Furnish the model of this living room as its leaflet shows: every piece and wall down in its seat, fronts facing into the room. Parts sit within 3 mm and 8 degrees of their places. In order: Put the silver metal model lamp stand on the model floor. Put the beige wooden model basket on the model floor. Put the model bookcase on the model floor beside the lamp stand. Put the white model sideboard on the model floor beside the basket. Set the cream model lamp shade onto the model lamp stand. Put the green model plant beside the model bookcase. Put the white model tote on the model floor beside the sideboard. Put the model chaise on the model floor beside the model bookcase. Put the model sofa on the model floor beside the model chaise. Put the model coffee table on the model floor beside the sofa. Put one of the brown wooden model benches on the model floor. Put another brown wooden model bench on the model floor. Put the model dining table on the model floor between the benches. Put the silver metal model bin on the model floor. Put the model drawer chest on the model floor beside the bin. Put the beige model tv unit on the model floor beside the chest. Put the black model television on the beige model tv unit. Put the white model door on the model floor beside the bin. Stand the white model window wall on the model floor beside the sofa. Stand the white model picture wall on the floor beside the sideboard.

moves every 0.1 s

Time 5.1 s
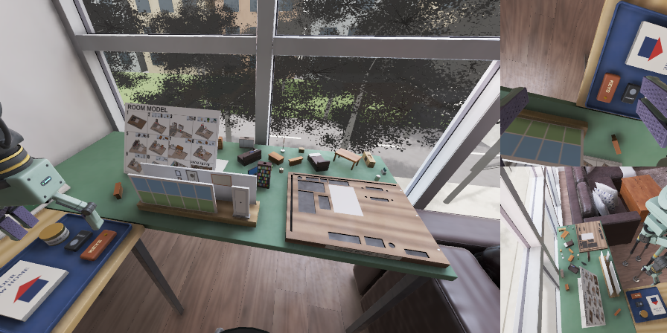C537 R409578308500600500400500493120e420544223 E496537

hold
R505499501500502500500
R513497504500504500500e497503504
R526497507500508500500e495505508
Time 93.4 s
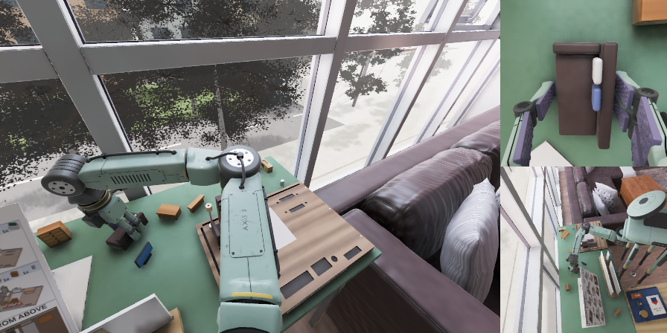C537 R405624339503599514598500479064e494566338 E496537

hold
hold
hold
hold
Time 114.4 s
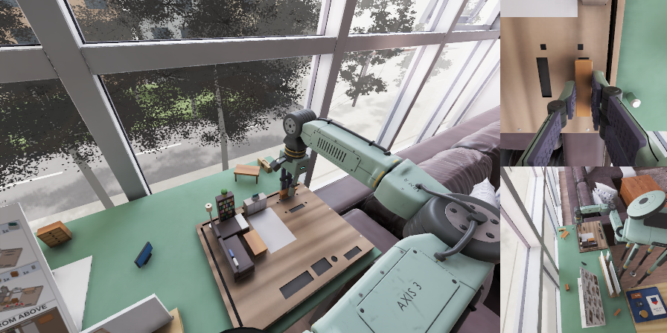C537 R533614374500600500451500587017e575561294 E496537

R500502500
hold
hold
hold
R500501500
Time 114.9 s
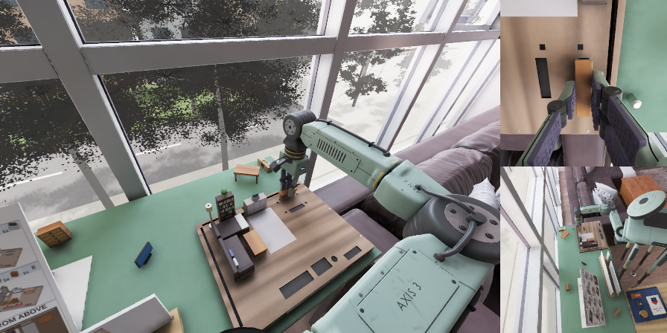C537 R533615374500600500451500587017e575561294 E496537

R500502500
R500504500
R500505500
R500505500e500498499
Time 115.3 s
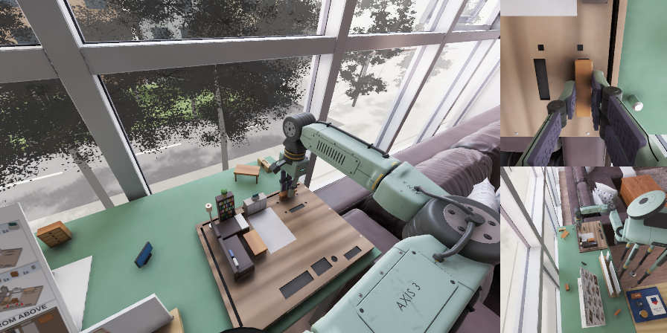C537 R533617374500600500451500587017e575562294 E496537

R500504500e500498499
hold
hold
hold
R500500500500500500510
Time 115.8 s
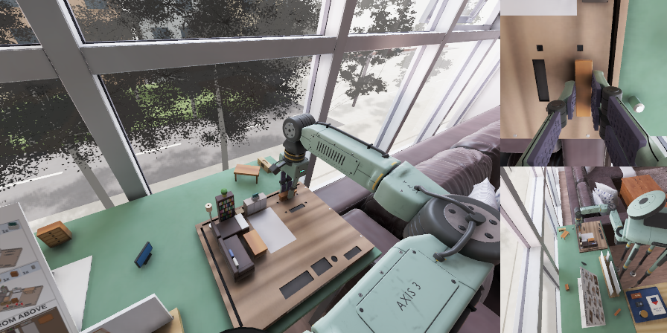C537 R533617374500600500451500587017e575561294 E496537

R500500500500500500506
hold
hold
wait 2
E508502
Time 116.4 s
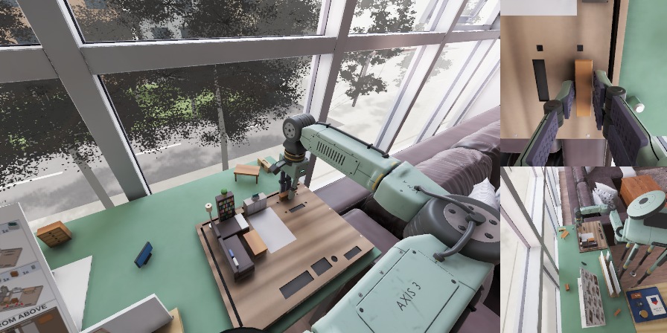C537 R533617374500600500451500587023e575561294 E496537

E532509
E566519
E598528
E616533
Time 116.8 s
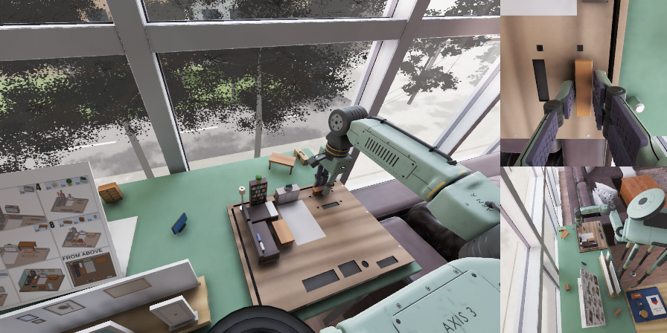C542 R570616361500600500476500597023e589560272 E511542

E615533
E594527
E559517
hold
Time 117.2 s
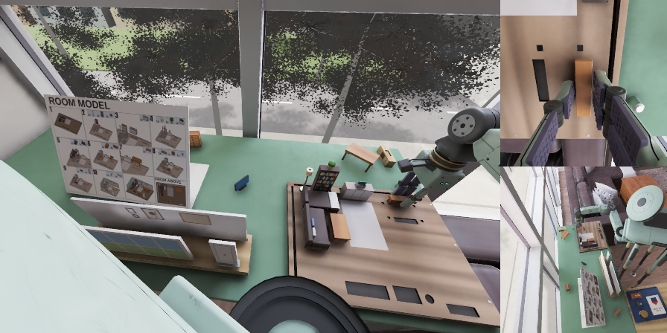C548 R612614327500600500514500599023e597558238 E533548

hold
hold
hold
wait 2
R500491500
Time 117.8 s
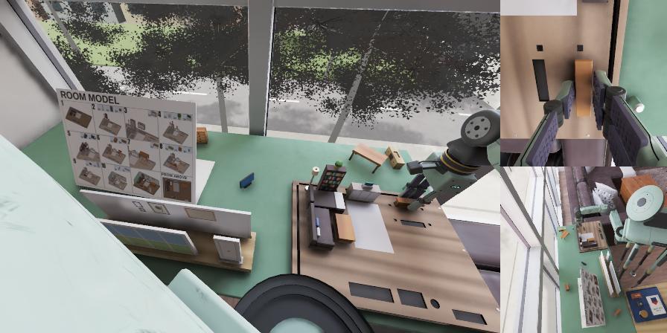C548 R614614325500600500516500599023e597558236 E534548

R500480500
R498466500
R494457500500499500511e495479502
R484450500500496500500e493474502
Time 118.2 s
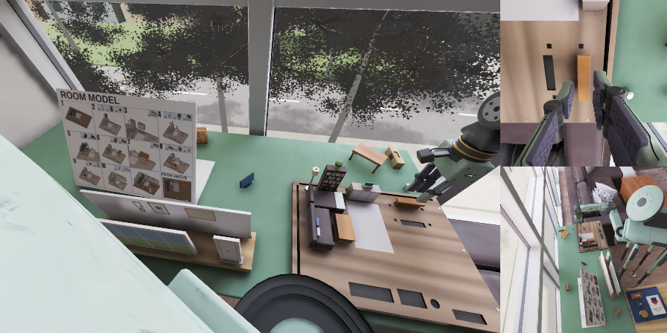C548 R613602325500600500515500599023e596552237 E534548

R471447499500492500500e491472500
R456455498500488500500
R445466497500485500500
R436479497499483500500
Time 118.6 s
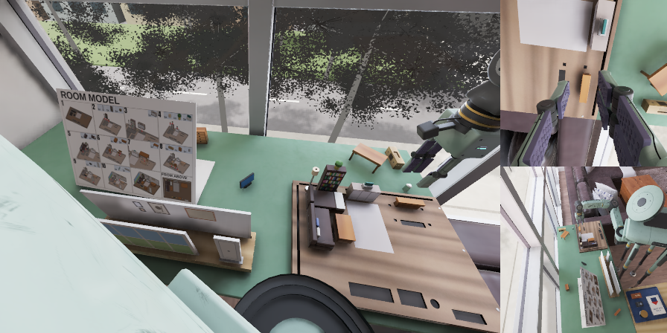C548 R597583324500600501500499600034e593543236 E534548

R433488497499483500500e496489502
R431495497499482501500e497491505
R431497497499482501500e498493510
R430499497500482501500e499494516
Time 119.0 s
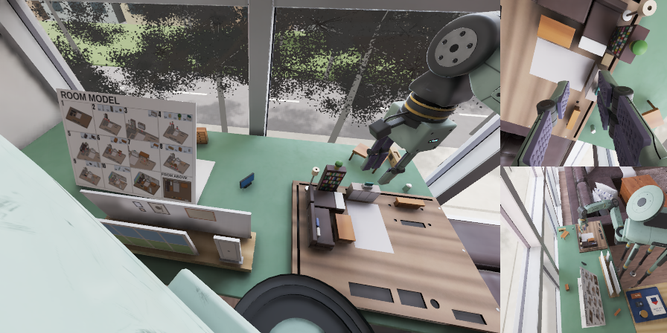C548 R569579323501600500475500597034e591539238 E534548

R429498498500482501500e498491521
R430498498500482501500e496489527
R431498498499483502500e499497538
R429497498499483502500e499501549
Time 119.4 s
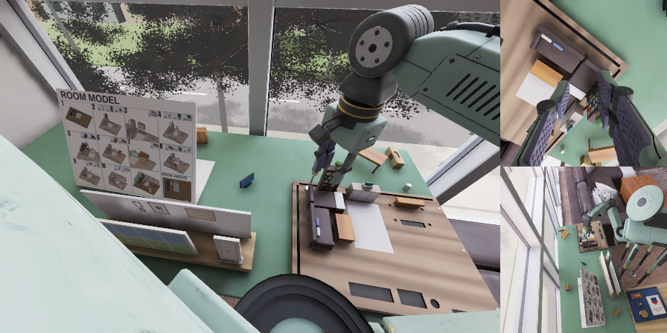C548 R540578322501600500451501587034e590535249 E534548

R430496498500483501500e494498553
R431496498500483501500e489500560
R429496498500483501500e484504569
R430496499499483502500e475502571
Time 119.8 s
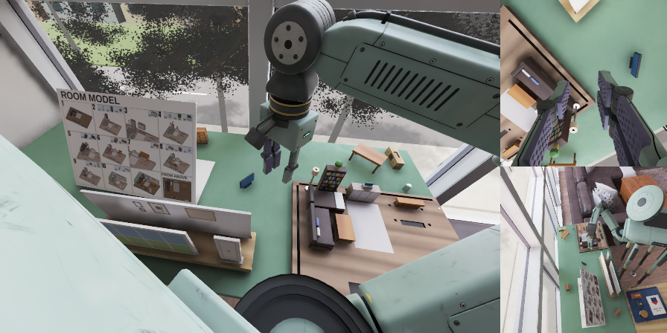C548 R512576321501600500432501574034e586535274 E534548

R429496499500483501500e466500571
R431496499500484501500e458499567
R431497499500484501500e451505568
R430498499500483501500e444501560
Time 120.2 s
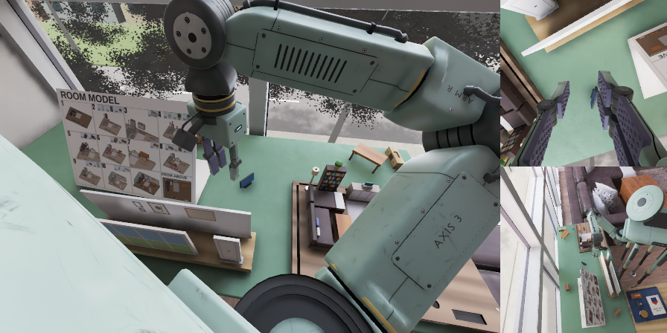C548 R483574321501600500417501555034e568534302 E534548

R430499498500483501500e439503553
R430499498500483501500e433505548
R430500499500483501500
R431502499500484501500
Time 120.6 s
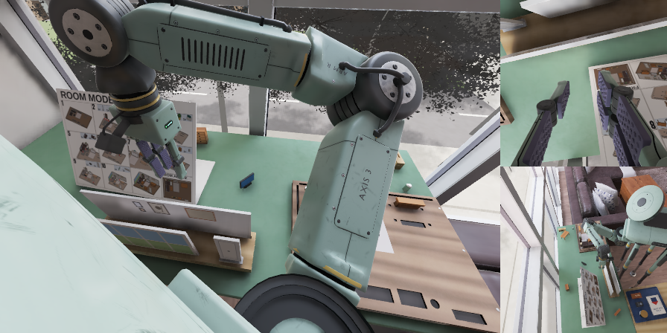C548 R454574320501600499406502533034e541534322 E534548

R431502498500484502500
R429503498500483502500
R429505499501482501500
R429507499501482501500
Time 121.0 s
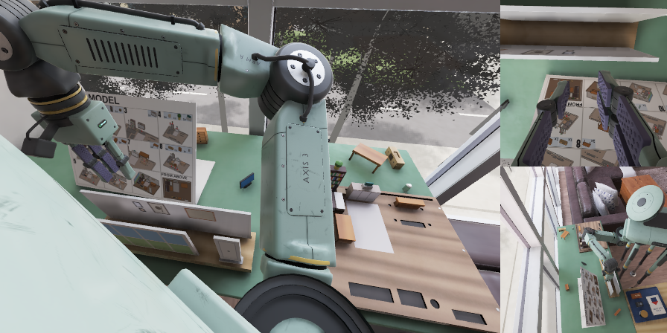C548 R426575319501600499400501510034e512534328 E534548

R432508499501482501500e435506499
R431510499500482502500e435510495
R432514498501482502500e436512491
R432521498501482501500e436517487
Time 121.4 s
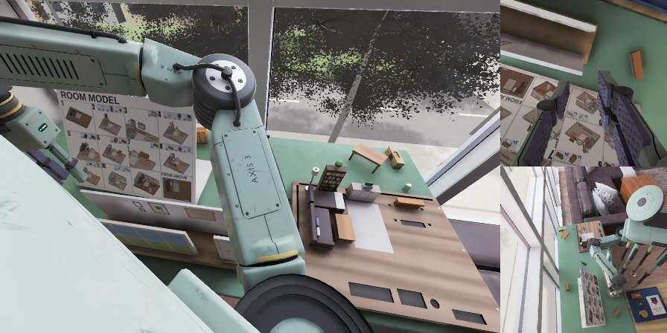C548 R398579318501600499401501484034e485538326 E534548

R436526498501483501500e441519484
R445534499501485501500e451523485
R453541500501487502500e460526488
R466545501501490501500e473525492
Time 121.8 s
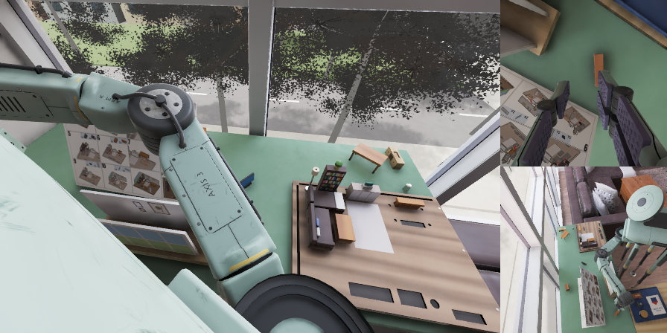C548 R375591316501600499407501463034e463547320 E534548

R478545501501494501500e484523497
R489539501501497501500e494519502
R495534502e499515504
R498524501500499501500
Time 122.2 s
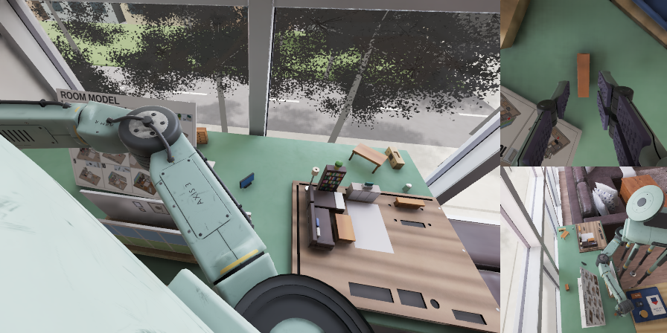C548 R369608316501600500409501458034e458555319 E534548

R500517501
R500508500
hold
hold
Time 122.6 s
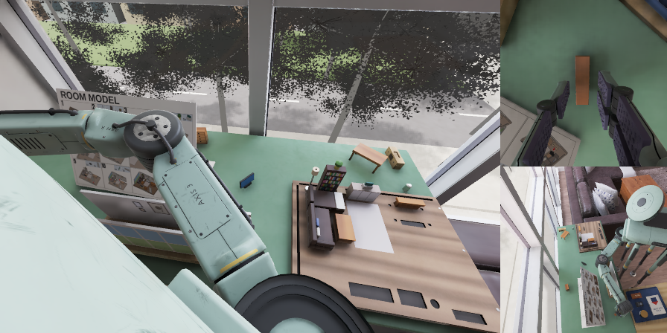C548 R368612316500600500410500457034e458557320 E534548

hold
R501504501
R502509501
R501513500
R500513500
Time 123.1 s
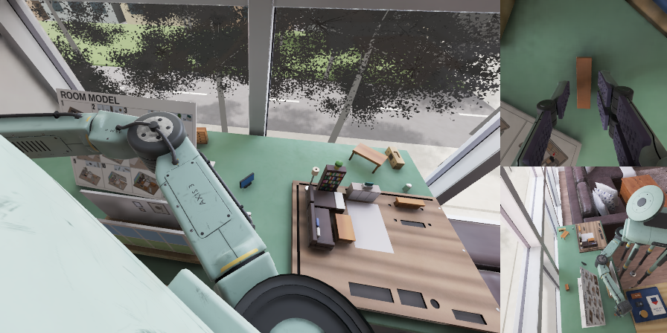C548 R369615317500600500410500457034e459559321 E534548

R500510500
R500507500
R500504500
hold
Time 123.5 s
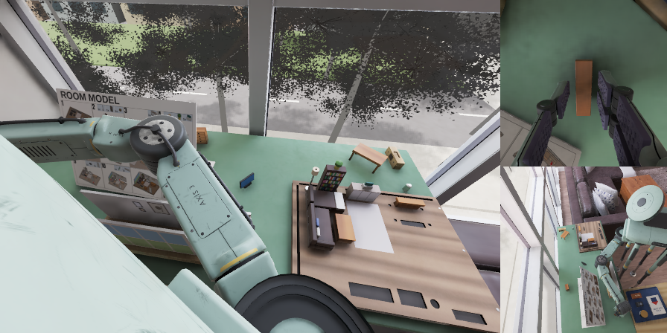C548 R369618317500600500410500457034e459561321 E534548

hold
R500500500501500500466
hold
hold
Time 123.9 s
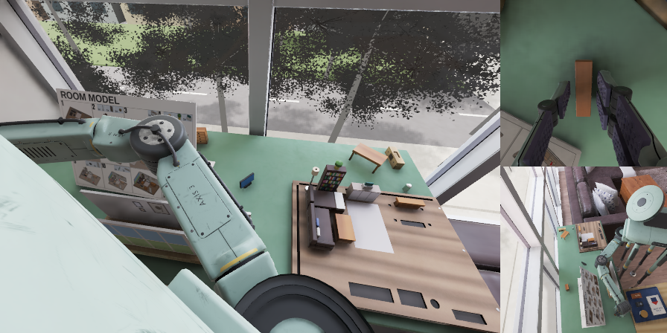C548 R369618317500600501410500457030e459561321 E534548

hold
hold
hold
hold
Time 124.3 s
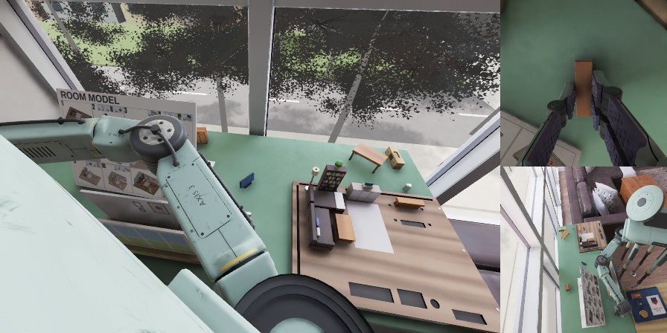C548 R369618317500600501410501457017e459561321 E534548

hold
hold
hold
R500491500
R501480500
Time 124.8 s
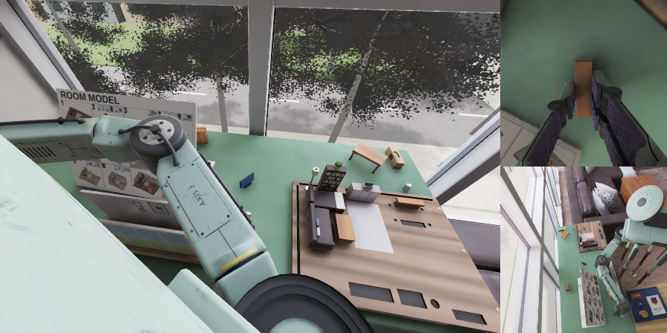C548 R369617317500600501410501457017e459560321 E534548

R505467502e506483499
R511460506499498500500e511479501
R526458514499496500500e525478509
R541463521500494500500e539479516
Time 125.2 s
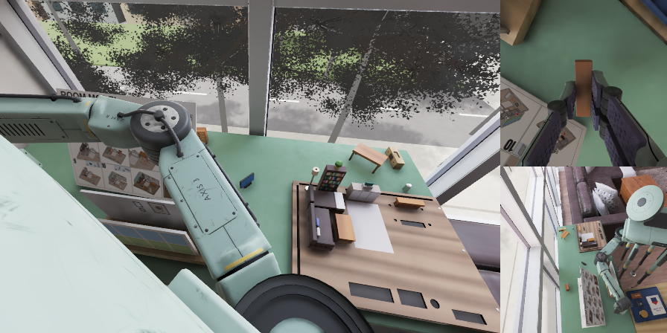C548 R374602319500600500411500455017e464552322 E534548

R553475524500493500500
R560485524500492499500
R565494523499491499500e562497520
R568498520499491499500e565498516
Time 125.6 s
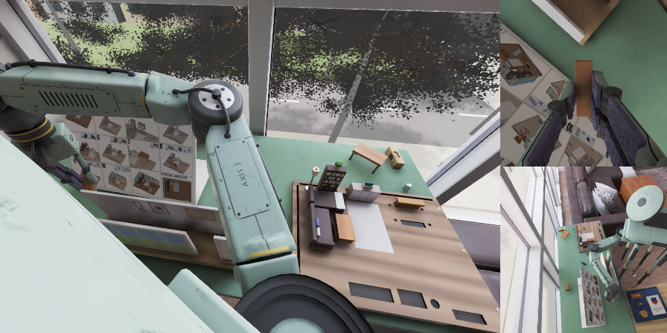C548 R398594329499600501417500445017e488548331 E534548

R567500515499491499500e564501511
R569500511500491499500e566504507
R570500505500492499500e567505502
R570499500499492499500e566504496
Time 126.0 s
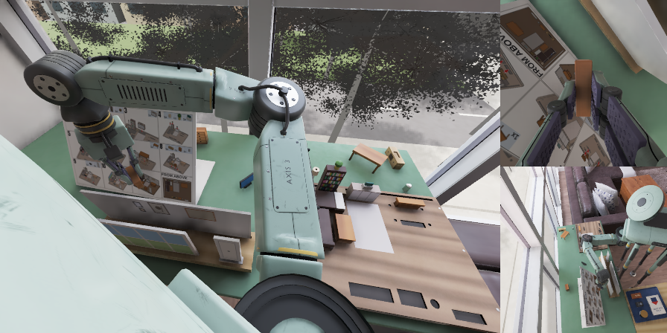C548 R425594334499600501424500435017e515549334 E534548

R569498496499492498500
R568498493499492498500
R568498491499492499500e564503479
R570498489499492499500e568495469
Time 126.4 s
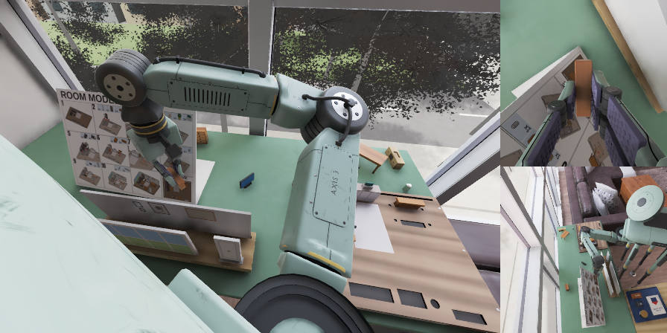C548 R454593331499600501432500427017e543551328 E534548

R568497488499493499500e566497464
R568498487499493499500e564496456
R569499487499492499500e563501450
R568500488500492499500e557500443
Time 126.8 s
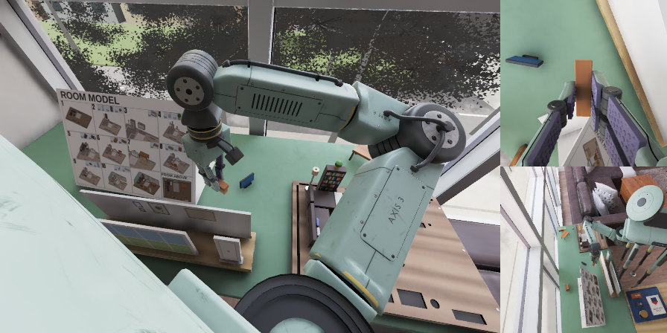C548 R482592326499600501440500420017e569550311 E534548

R569501489500492499500e554502436
R568502491499492499500e547503432
R569502492499492500500e540502426
R568503492499492499500e531498424
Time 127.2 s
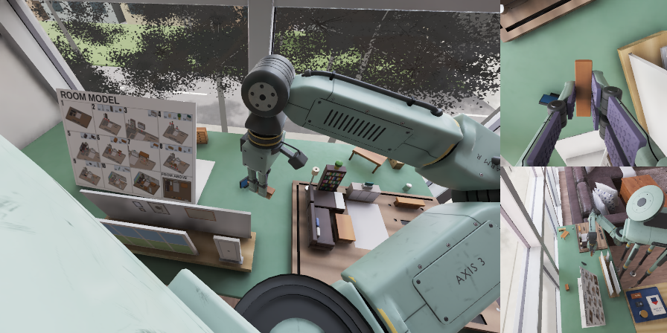C548 R510592322499600501449500414017e589552283 E534548

R569503493500492499500e523496422
R569503493500492499500e515499426
R569502494500492499500e507498432
R568501494500492499500e502500441
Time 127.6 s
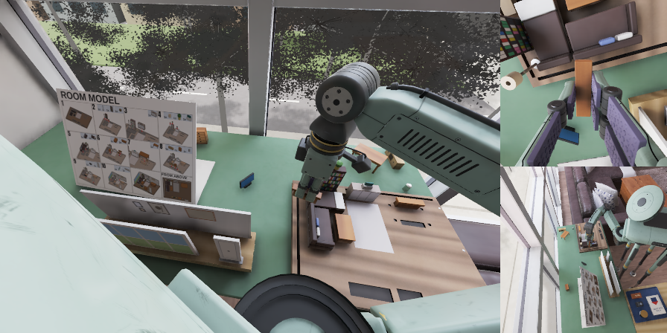C548 R538594319499600501459500409017e596551253 E534548

R570500494500493499500e498497445
R570500493500493500500e497503455
R568500493500493499500e494498462
R570500493500493499500e494499469
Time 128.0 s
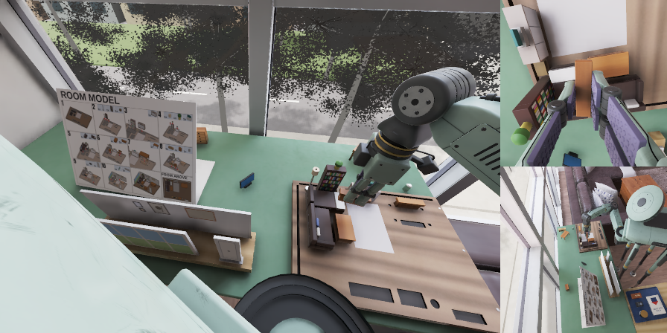C548 R567594317498600500469500405017e595552233 E534548

R568500492500493499500e496502478
R568502492500493499500e495497482
R565507492500493499500e496497487
R559511493500494499500e499505492
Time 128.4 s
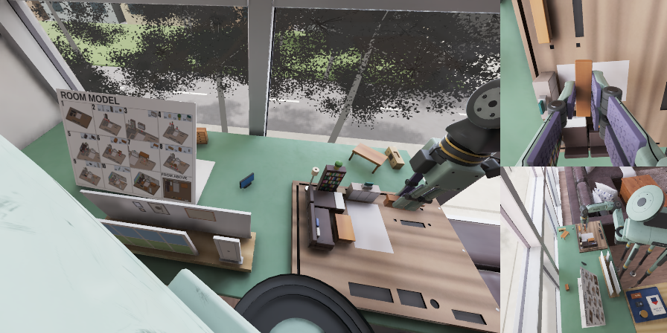C548 R594595313498600500479500402017e593551225 E534548

R551519494500495499500e503515497
R539526495500497499500e504518498
R524529498500498499500e503516497
R512529500e502514496
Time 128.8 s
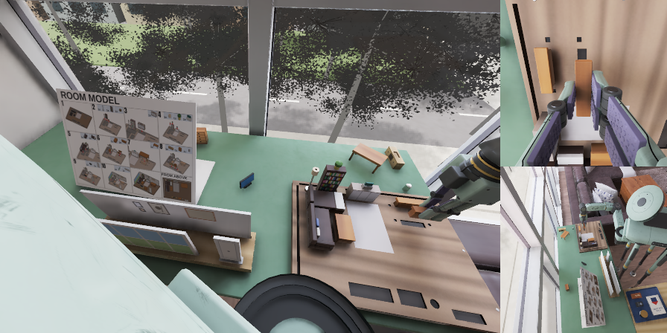C548 R611604311499600500484500401017e595558224 E534548

R504524501
R501516501
R499509500
R499504500
